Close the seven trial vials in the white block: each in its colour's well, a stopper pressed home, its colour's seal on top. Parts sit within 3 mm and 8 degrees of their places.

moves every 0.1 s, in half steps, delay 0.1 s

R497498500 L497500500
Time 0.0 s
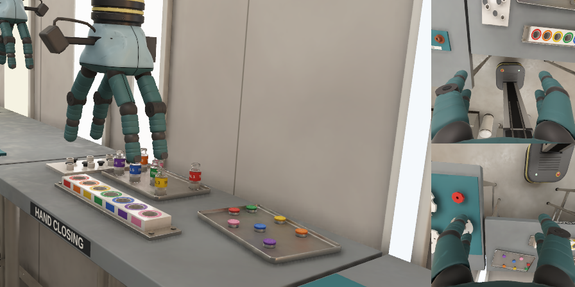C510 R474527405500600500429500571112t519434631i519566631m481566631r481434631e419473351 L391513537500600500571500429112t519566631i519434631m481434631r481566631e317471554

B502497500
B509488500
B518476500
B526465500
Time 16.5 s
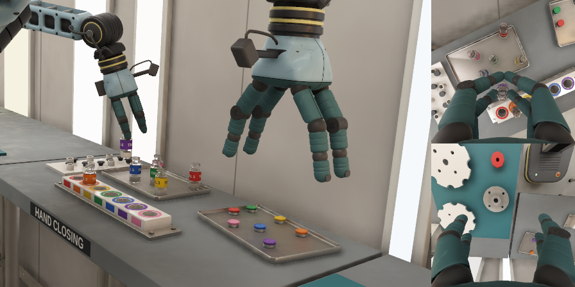C510 R523527398500600500429500571112t519434631i519566631m481566631r481434631e468474344 L462546531533594509526500403000t519509629i519495627m481484631r481514630e373484548

L535512366
L532516367
L533522368
L533526368
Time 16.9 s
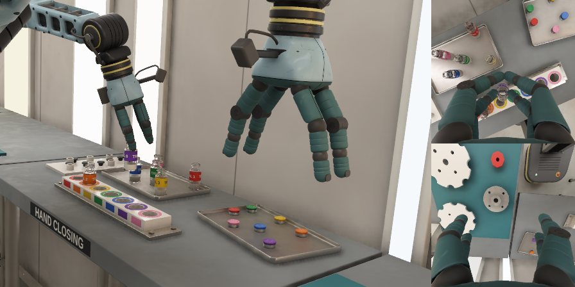C510 R523527398500600500429500571112t519434631i519566631m481566631r481434631e468474344 L468548510533594509526500403000t519509629i519495627m481484631r481514630e386485542

L531530378
L524532393
L516530422
L509526454
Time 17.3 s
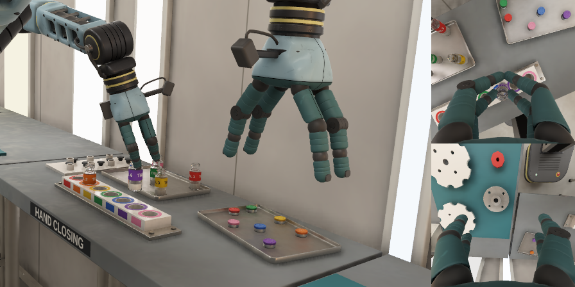C510 R523527398500600500429500571112t519434631i519566631m481566631r481434631e468474344 L473553491533594509526500403000t519509629i519495627m481484631r481514630e398487533

L501518478
hold
hold
hold
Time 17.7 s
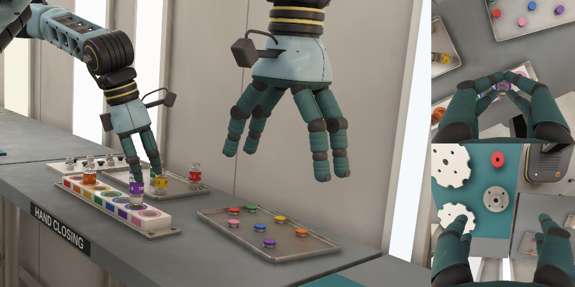C510 R523527398500600500429500571112t519434631i519566631m481566631r481434631e468474344 L474556487533594509526500403000t519509629i519495627m481484631r481514630e400489532

hold
L500502500
L500506500
L500514500
L498520499
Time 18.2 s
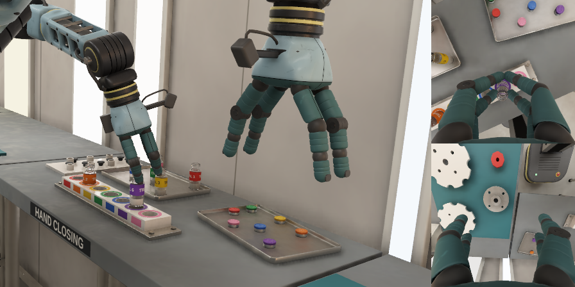C510 R523527398500600500429500571112t519434631i519566631m481566631r481434631e468474344 L474557487533594509526500403000t519509629i519495627m481484631r481514630e400489531

L498526499
L496526499
L497522500t500502500i500498501m500509497r500492497
L497516500t500507502i500491503m500502499r500499500
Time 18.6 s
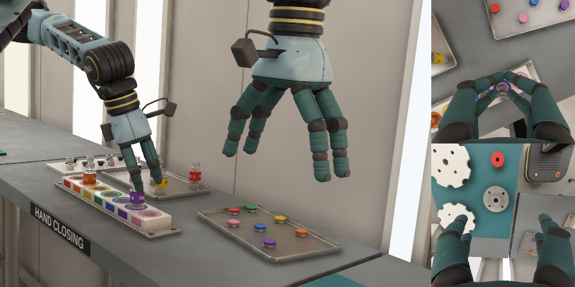C510 R523527398500600500429500571112t519434631i519566631m481566631r481434631e468474344 L474561486533594509526500403000t519509629i519494627m481484631r481514630e400491531

Lt500510502i500487504m500497500r500505500
Lt500509502i500488503m500496500r500505500
Lr500505500
Li500496501r500502501
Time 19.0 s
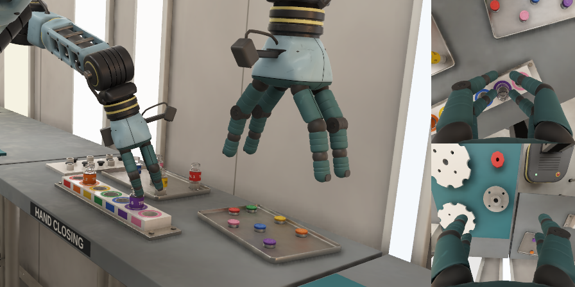C510 R523527398500600500429500571112t519434631i519566631m481566631r481434631e468474344 L475562486533594509526500403020t519519631i519482631m481481631r481519631e401492531

hold
hold
L498482503
L499464514t500505500i500495500m500496500r500504500
L504450545
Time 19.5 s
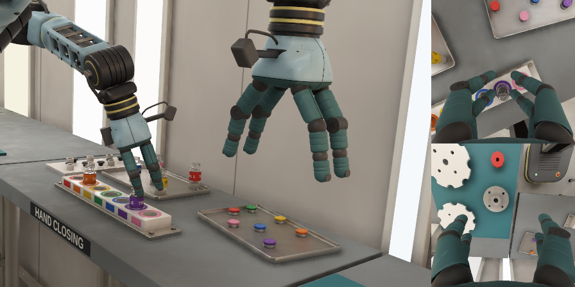C510 R523527398500600500429500571112t519434631i519566631m481566631r481434631e468474344 L475561487533594509526500403024t519521631i519480631m481479631r481520632e400491531

L509446582
L514454612t500501500
L517464632
L518476640
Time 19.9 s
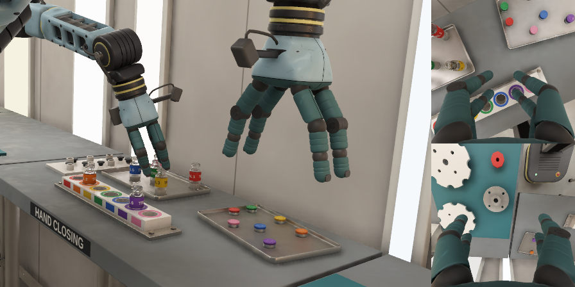C510 R523527398500600500429500571112t519434631i519566631m481566631r481434631e468474344 L477553502533594509526500403032t519524631i519476631m481476631r481524632e394488537

L518488640
L516506629
L513522610
L507532578
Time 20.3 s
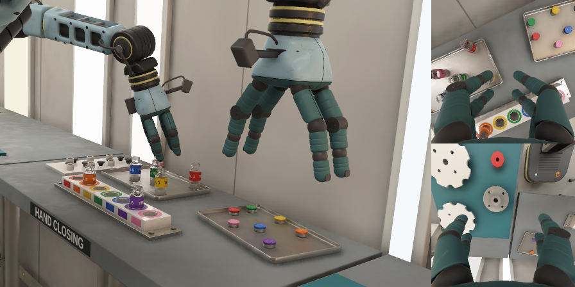C510 R523527398500600500429500571112t519434631i519566631m481566631r481434631e468474344 L480553523533594508526499403032t519524631i519476631m481476631r481524632e389490540

L503532542
L500522517
L498512506
hold
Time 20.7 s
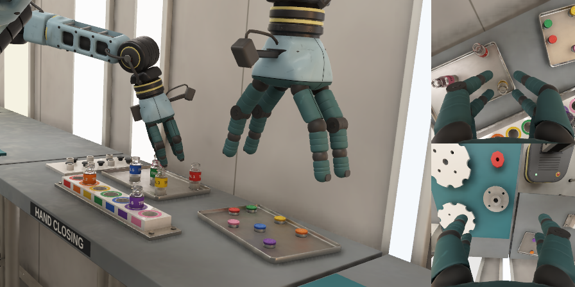C510 R523527398500600500429500571112t519434631i519566631m481566631r481434631e468474344 L481557528533594509526500403032t519524631i519476631m481476631r481524632e389492541

hold
hold
L497510500e505500496
L497520500e505502496
L498526499
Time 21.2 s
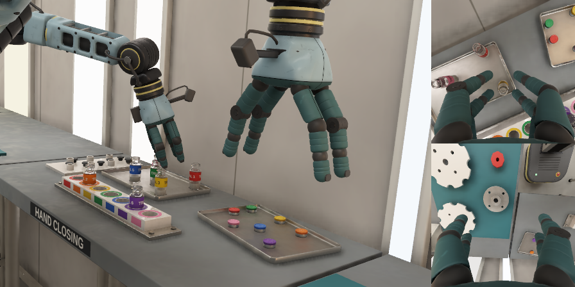C510 R523527398500600500429500571112t519434631i519566631m481566631r481434631e468473344 L481558529533594509526500403032t519524631i519476631m481476631r481524632e389492541

L498526499t500494500i500506500m500506500r500493500
L498522499t500488500i500512500m500512500r500488500
L497518500t500499500i500503500m500503500r500496499
Lt500495499i500509498m500508498r500491497
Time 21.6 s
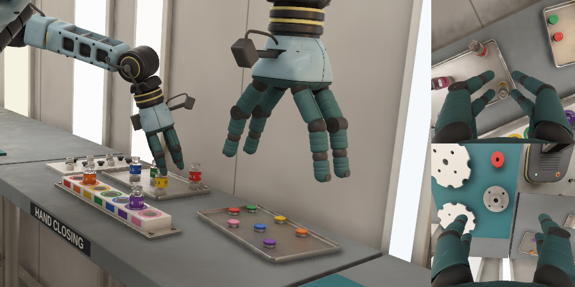C510 R523527398500600500429500571112t519434631i519566631m481566631r481434631e468473344 L481563528533594509526500403018t519517631i519482631m481482631r481517632e390494540

Lt500499500i500501500m500501500r500497499
Lt500494499i500507498m500507498r500493498
Lt500493498i500509497m500511497r500489497
Lt500492497i500512495m500514495r500486495
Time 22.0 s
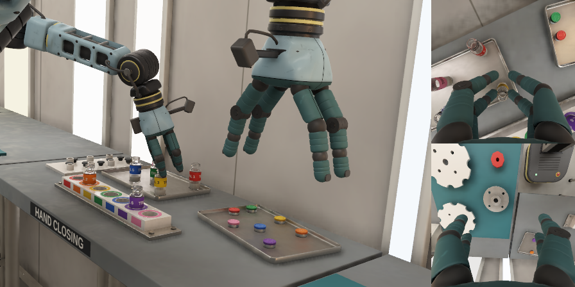C510 R523527398500600500429500571112t519434631i519566631m481566631r481434631e468473344 L481563529533594509526500403011t519514630i519487630m481483631r481515631e390494540

hold
Li500504498
hold
Lt500504502i500494503m500504499r500496499
hold
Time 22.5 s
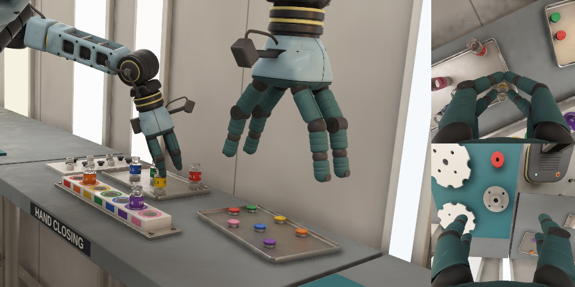C510 R523527398500600500429500571112t519434631i519566631m481566631r481434631e468473344 L481564529533594509526500403000t519509629i519494627m481484631r481514631e390494540

Lt500502501i500497502m500507498r500493498
Lt500497498i500504498m500512495r500488495
Lt500496498i500507497m500513495r500487495
Li500506497m500513495r500487495
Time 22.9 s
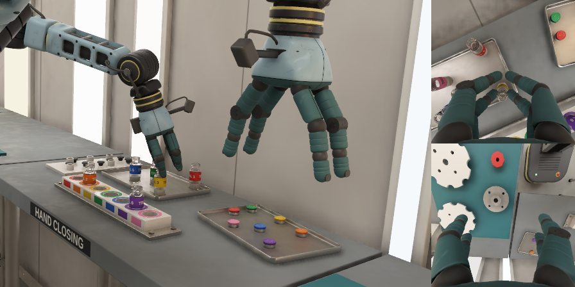C510 R523527398500600500429500571112t519434631i519566631m481566631r481434631e468473344 L481564529533594509526500403000t519509628i519494628m481484631r481514631e390494540

L497496500
L497490500i500502499
L492478497500502500500t500503501i500496502m500507498r500493498
L477462488500504500500t500504502i500494503m500504499r500496499
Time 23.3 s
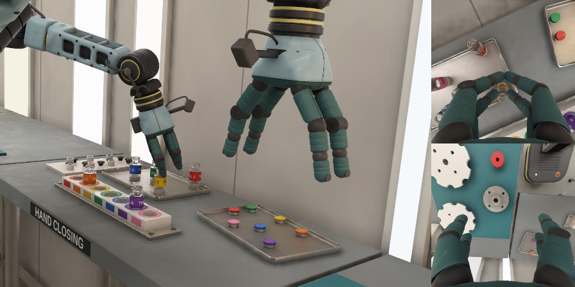C510 R523527398500600500429500571112t519434631i519566631m481566631r481434631e468473344 L481562528533594509526500403000t519509629i519494628m481484631r481514631e390494540

L453452475500506500500i500495502m500505499r500495499
L424452461500510500500t500499499i500502499m500510496r500490496
L399460448500512500500t500495498i500506497m500513495r500486495
L384472439500514500500m500513495
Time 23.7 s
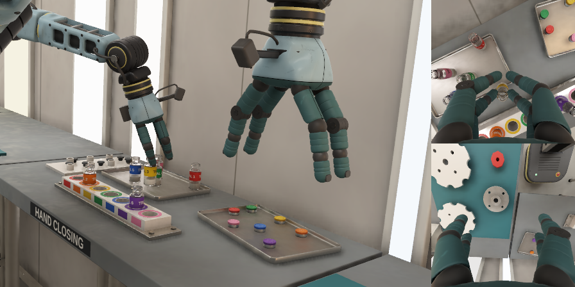C510 R523527398500600500429500571112t519434631i519566631m481566631r481434631e468473344 L472555523534594508521500402001t519510629i519493628m481484631r481514631e382489545

L381486439499514502500r500487495
L393500443499512502500
L412510454499510502500t500503501i500496501m500507498r500493497
L443516470t500505501i500494502m500504498r500496498
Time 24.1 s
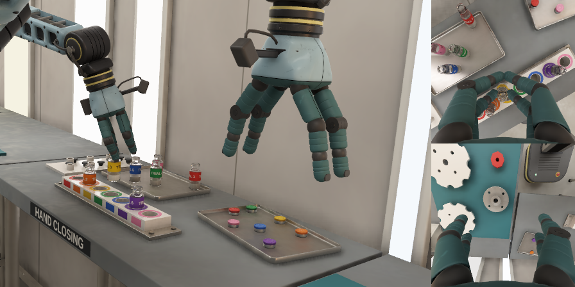C510 R523527398500600500429500571112t519434631i519566631m481566631r481434631e468473344 L455554514535594505515500401000t519509629i519494628m481484631r481514631e371487549

L469516485t500504501i500495502m500505498r500495498
Lt500499499i500502499m500510496r500490496
Lt500495498i500507497m500513495r500487494
Lt500495499r500487495
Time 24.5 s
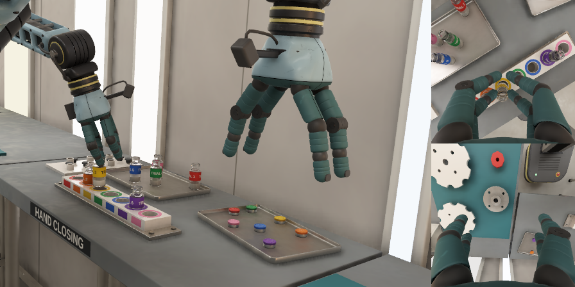C510 R523527398500600500429500571112t519434631i519566631m481566631r481434631e468473344 L452556512534594505513500401001t519510628i519493628m481484630r481514631e369488550

hold
Lt500499500i500502499
Lt500503501i500496502m500507498r500494498
L500502500t500505502i500494503m500504499r500496499
L503504500t500504501i500495502m500505499
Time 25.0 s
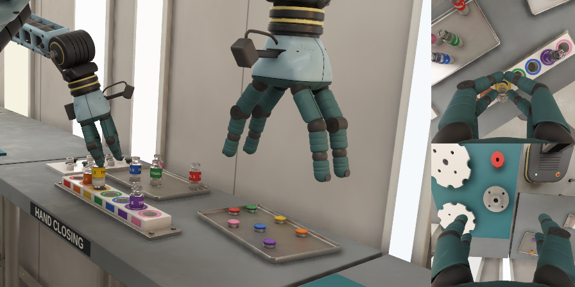C510 R523527398500600500429500571112t519434631i519566631m481566631r481434631e468473344 L452556512534594505513500401002t519511629i519492628m481484631r481514631e369488550

L503512500t500499499i500502499m500510496r500490496
L501518498t500495498i500507497m500514495r500487495
L498524499
L497526498i500504498
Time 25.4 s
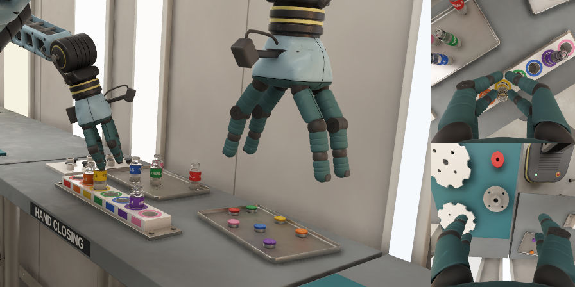C510 R523527398500600500429500571112t519434631i519566631m481566631r481434631e468473344 L452559512534594505513500401000t519509628i519495627m481484630r481514631e370490549

L497524500t500501500i500500499m500510496r500490496
L497518500t500505502i500493502m500504499r500497499
L497512500t500510502i500487503m500498500r500504500
Lt500510503i500487504m500496501r500505501
